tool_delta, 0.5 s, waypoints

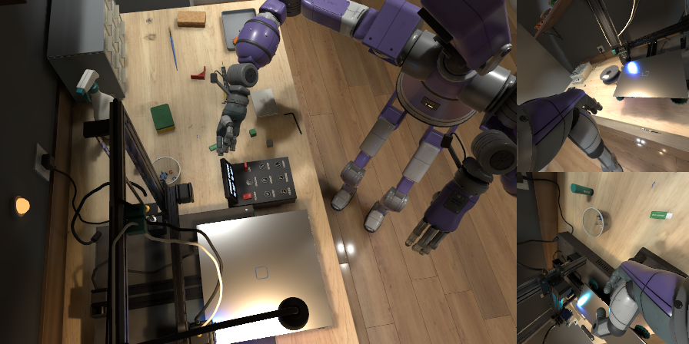R -77 954 532, -1 -15 -99, -31 94 -14, 18, tips 16 23 106, 17 68 108, 6 43 74, -10 40 66. L 386 845 289, 0 100 0, 58 0 81, 96, tips 15 12 123, 21 -106 124, 4 -106 125, -13 -107 122. Camera 1179, 2 90 44, 100 -2 0

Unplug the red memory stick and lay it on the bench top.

R466503512514542558498t501502500i500500499m500500501r500500501 L500500500
